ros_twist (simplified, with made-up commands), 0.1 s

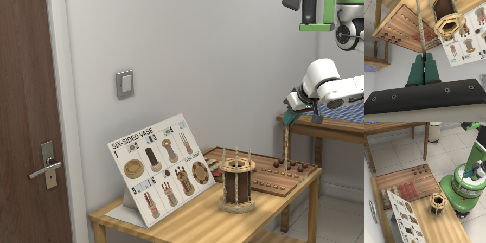R 460 323 331, 54 -40 -74, 59 81 0, 8. Base. Camera 25 1789 774, 47 -84 -28, -88 -48 -3

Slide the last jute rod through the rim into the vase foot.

twist: {linear: {x: 0.000, y: 0.000, z: 0.000}, angular: {x: 0.00, y: 0.00, z: 0.00}}
gripper: {position: 0.006}
cmd_vel: {linear: {x: 0.007, y: 0.023}, angular: {z: 0.01}}
